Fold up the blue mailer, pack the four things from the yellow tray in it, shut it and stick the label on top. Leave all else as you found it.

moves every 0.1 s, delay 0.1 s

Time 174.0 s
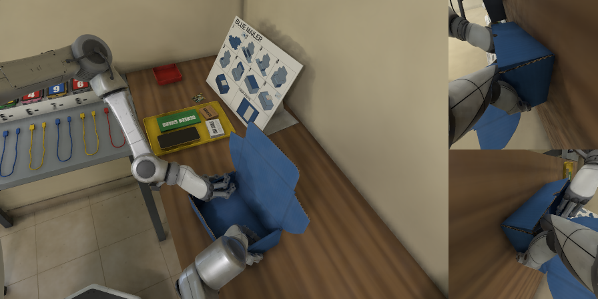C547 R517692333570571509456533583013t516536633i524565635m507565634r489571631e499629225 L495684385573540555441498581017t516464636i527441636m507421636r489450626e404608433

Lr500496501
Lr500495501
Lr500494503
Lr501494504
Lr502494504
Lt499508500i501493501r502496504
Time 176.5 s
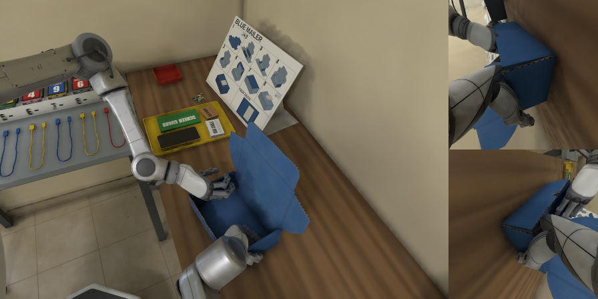C547 R517692333570571509456533583013t516536633i524565635m507565634r489571631e499629225 L494683385572542555440498580053t512492635i529425637m507421636r489441629e404605433

Li498500500r500507497
Li497501500r501508496
hold
Li499504499
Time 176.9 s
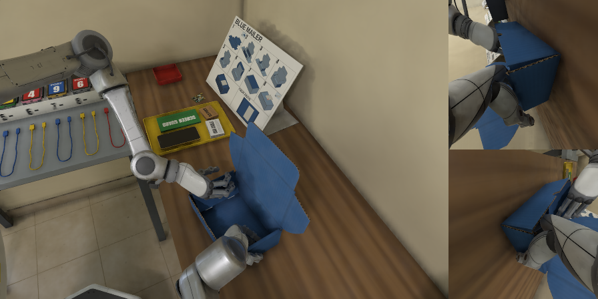C547 R517692333570571509456533583013t516536633i524565635m507565634r489571631e499629225 L494682385572542555440498580054t512492635i527424637m507421636r488447627e404605433

Li500505499
Lt501493499i499498499
Lt504478499i498496499
Lt504478501i498500499
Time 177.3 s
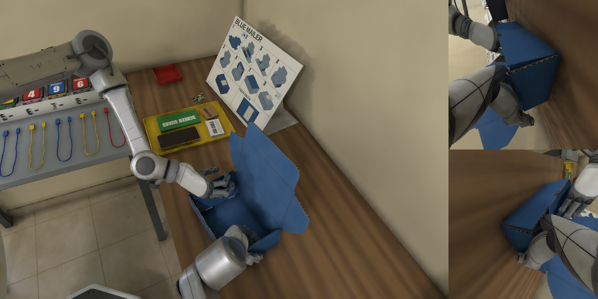C547 R517692333570571509456533583013t516536633i524565635m507565634r489571631e499629225 L494682385572542555440498580050t512488635i526424636m507421636r489448626e404605433

Lt503482501i501507501
Lt503483500i503508501
hold
Lt502488498
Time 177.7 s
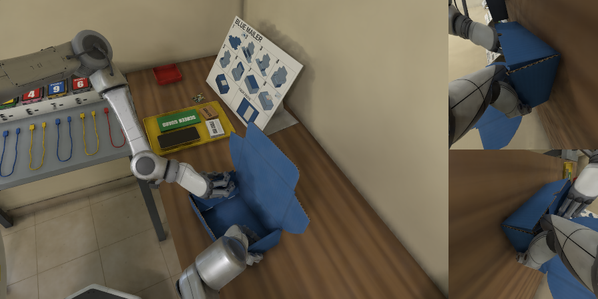C547 R517692333570571509456533583013t516536633i524565635m507565634r489571631e499629225 L494682385572542555440498580026t516465636i528426638m507421636r489448626e404605433

Lt503484496
Lt504482494
Lt504481494
hold
